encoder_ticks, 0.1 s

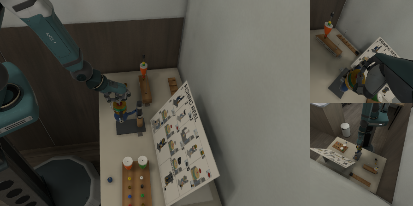R joints 24 19 143 -19 0, 432 -152 194, -1 1 -100, 91 -42 -1, 9, tips 18 30 107, 19 62 108, 7 45 62. Torso joints 737. Base. Camera 162 -751 973, 39 50 -77, 81 -58 4
2326,2264,3677,1836,2050,9,18,30,107,19,62,108,7,45,62,737,0,0,2048

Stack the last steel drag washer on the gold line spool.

2330,2274,3670,1834,2047,0,18,36,104,20,55,104,7,45,62,737,0,0,2048
